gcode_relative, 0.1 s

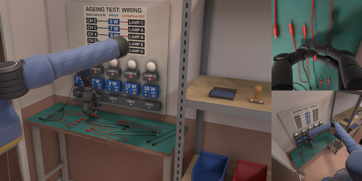R 798 -124 39, 4 -9 -100, 99 -10 5, 0, tips 0 -16 159, 15 3 160, -15 10 160. Base. Camera -706 -1167 817, 86 41 -32, 43 -90 0

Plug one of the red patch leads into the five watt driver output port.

G91 G1 X0.2 Y0.1 Z1.0 A0.0 B0.0 C0.0 S0.0
